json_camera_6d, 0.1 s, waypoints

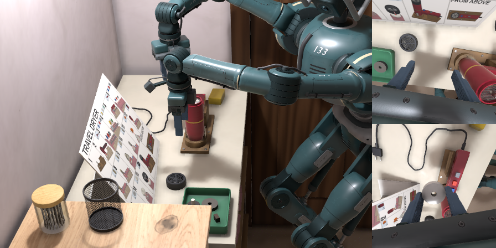R -40 -154 1868, 6 84 54, 95 -22 23, 44. L -12 0 1732, 6 84 54, 18 -54 82, 74. Base. Camera 1077, -7 -84 -53
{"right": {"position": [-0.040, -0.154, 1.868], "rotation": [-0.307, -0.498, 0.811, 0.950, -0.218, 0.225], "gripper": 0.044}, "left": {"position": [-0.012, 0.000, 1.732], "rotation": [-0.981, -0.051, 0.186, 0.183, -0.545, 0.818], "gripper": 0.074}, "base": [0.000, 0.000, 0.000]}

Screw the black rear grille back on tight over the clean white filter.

{"right": {"position": [-0.001, -0.129, 1.815], "rotation": [-0.272, -0.506, 0.818, 0.960, -0.196, 0.198], "gripper": 0.038}, "left": {"position": [-0.019, 0.040, 1.726], "rotation": [-0.776, 0.383, -0.500, -0.627, -0.390, 0.674], "gripper": 0.074}, "base": [0.000, 0.000, 0.000]}
